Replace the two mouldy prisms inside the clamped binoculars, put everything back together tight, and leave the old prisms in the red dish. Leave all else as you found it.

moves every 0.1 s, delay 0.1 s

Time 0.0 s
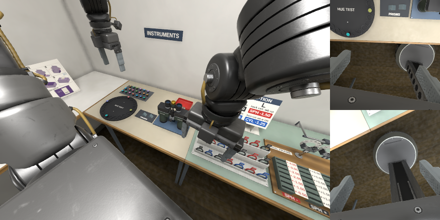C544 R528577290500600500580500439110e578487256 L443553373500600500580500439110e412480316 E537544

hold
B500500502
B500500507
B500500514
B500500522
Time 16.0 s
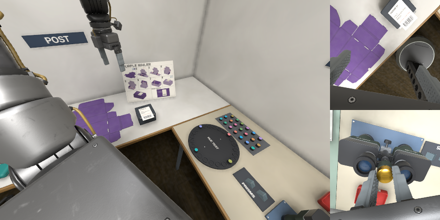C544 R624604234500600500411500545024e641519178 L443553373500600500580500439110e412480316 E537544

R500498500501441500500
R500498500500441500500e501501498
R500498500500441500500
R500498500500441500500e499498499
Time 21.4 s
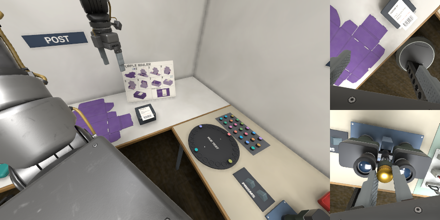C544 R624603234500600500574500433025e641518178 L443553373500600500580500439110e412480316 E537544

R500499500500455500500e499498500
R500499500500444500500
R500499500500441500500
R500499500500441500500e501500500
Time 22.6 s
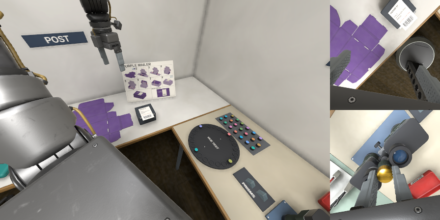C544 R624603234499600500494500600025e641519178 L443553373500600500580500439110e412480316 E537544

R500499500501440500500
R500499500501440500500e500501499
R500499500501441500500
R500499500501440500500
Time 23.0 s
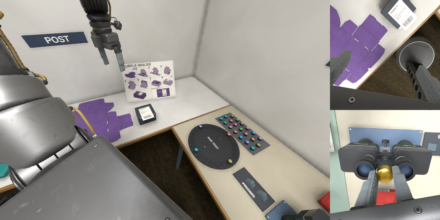C544 R624603234500600500422500563025e641519178 L443553373500600500580500439110e412480316 E537544

R500499500501440500500e500501498
R500499500501440500500
R500499500501441500500
R500499500500440500500e500500499
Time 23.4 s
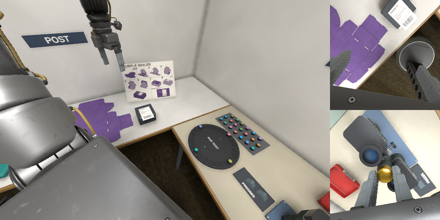C544 R624603234500600500401500485025e642520178 L443553373500600500580500439110e412480317 E537544

R500499500500440500500
R500499500500441500500e499499500
R500499500500440500500
R500499500500440500500e500499500
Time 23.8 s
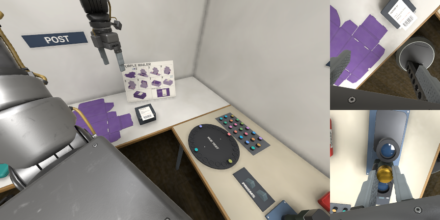C544 R624603234500600500445500417025e641520178 L443553373500600500580500439110e412480316 E537544

R500499500500440500500
R500499500500441500500
R500499500500444500500e500500500
R500499500500463500500
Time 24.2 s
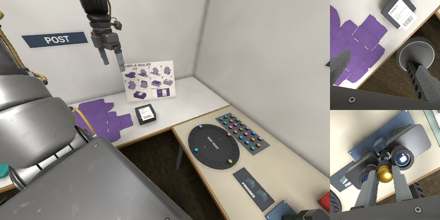C544 R624603234500600500524500403025e642520178 L443553373500600500580500439110e412480317 E537544

R500499500500485500500
hold
hold
R500499500500500500510
R500499500500500500509
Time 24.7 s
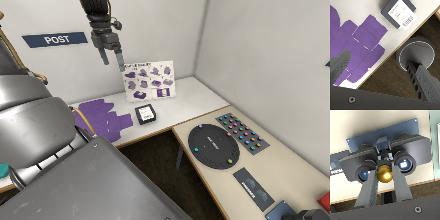C544 R624603234500600500536500407025e642520178 L443553373500600500580500439110e412480317 E537544

hold
hold
R500500500500504500500
R500500500500525500500
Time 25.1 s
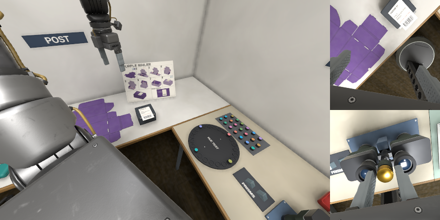C544 R624603234500600500535500406034e642520178 L443553373500600500580500439110e412480317 E537544

R500500500500548500500e499499500
R500500499500561500500
R500500499500563500500e499498500
R499500500500564500500
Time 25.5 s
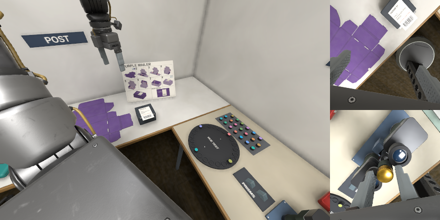C544 R624603234500600500462500408034e641520177 L443553373500600500580500439110e412480316 E537544

R500500500500564500500
R500501500500564501500e499500500
R500500500500564500500
R500500500500564500500
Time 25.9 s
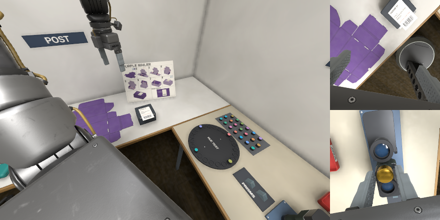C544 R624603234500600500404500473034e641519178 L443553373500600500580500439110e412480316 E537544

R500500500500564500500e499498500
R500500500500564500500
R500499500500563500500
R499500500500563500500e500499500
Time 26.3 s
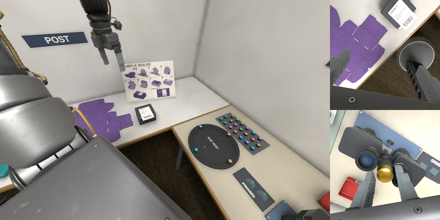C544 R624603234500600500418500558034e641519177 L443553373500600500580500439110e412480316 E537544

R500500499499564500500
R500500499499563500500
R500500500500564500500e499499500
R500500500500564500500
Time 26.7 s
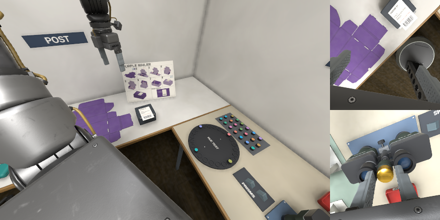C544 R624603234500600500494500600034e641519178 L443553373500600500580500439110e412480316 E537544

R500500500500563500500e499497500
R500500500500564500500
R500500500500563500500
R500500500500564500500e499499500
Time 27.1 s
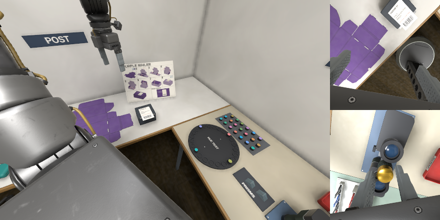C544 R624603234500600500574500567034e641519178 L443553373500600500580500439110e412480317 E537544

R500500500500564500500
R500500500500564500500
R499500500500564501500e499498500
R500500500500564501500
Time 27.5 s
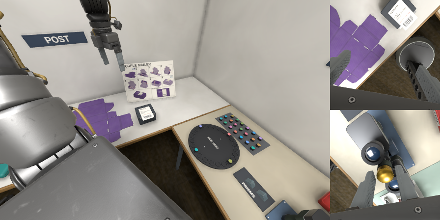C544 R624603234500600500599500484034e641518178 L443553373500600500580500439110e412480316 E537544

R500499500500559500500
R500500500500540500500
R500500500500518500466
hold
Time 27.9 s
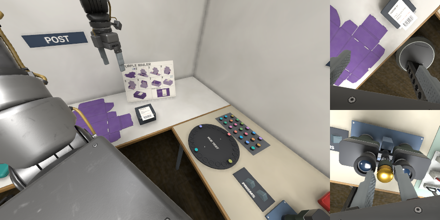C544 R624603234500600500574500433030e641518178 L443553373500600500580500439110e412480316 E537544

R500500500500501500500
hold
R500500500500496500500
R500499500500476500500e499497500
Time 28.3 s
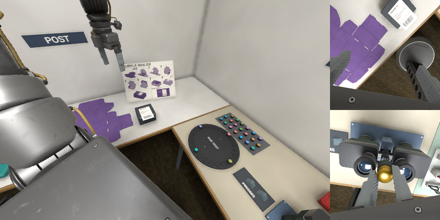C544 R624603234500600500574500433025e641518178 L443553373500600500580500439110e412480316 E537544

R500499500500455500500
R500499500500444500500
R500499500500441500500e500500500
R500499500500441500500
